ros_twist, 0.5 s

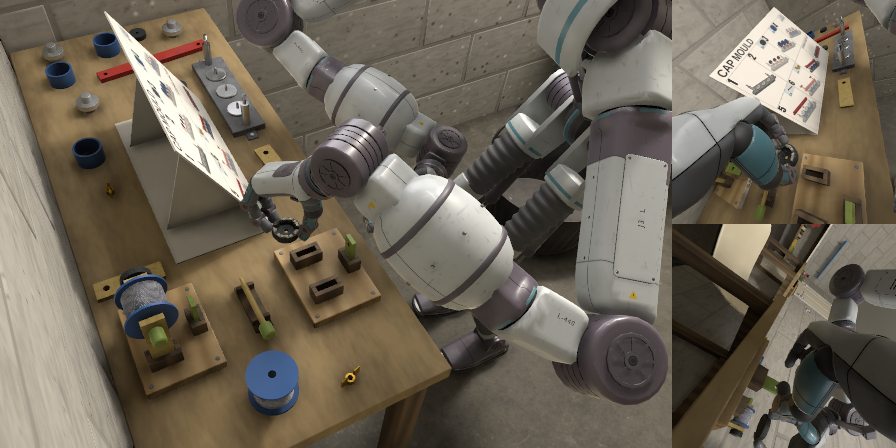R 453 206 67, 99 16 3, -16 99 2, 15, tips 24 33 134, 26 83 135, 9 54 93. L 604 174 126, 0 0 -100, -69 72 0, 41, tips 22 -25 153, 29 -87 154, 6 -86 154. Base. Camera 780 831 933, -24 -60 -76, -94 34 3

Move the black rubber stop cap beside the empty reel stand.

right_twist: {linear: {x: 0.000, y: 0.000, z: 0.000}, angular: {x: 0.00, y: 0.00, z: 0.00}}
right_gripper: {position: 0.015}
right_thumb: {thumb_x: 0.000, thumb_y: 0.000, thumb_z: 0.000}
right_index: {index_x: 0.000, index_y: 0.000, index_z: 0.000}
right_middle: {middle_x: 0.000, middle_y: 0.000, middle_z: 0.000}
left_twist: {linear: {x: -0.120, y: -0.184, z: -0.111}, angular: {x: 0.01, y: 0.00, z: -0.36}}
left_gripper: {position: 0.026}
left_thumb: {thumb_x: 0.000, thumb_y: 0.000, thumb_z: 0.000}
left_index: {index_x: 0.000, index_y: 0.000, index_z: 0.000}
left_middle: {middle_x: 0.000, middle_y: 0.000, middle_z: 0.000}
cmd_vel: {linear: {x: 0.000, y: 0.000}, angular: {z: 0.000}}
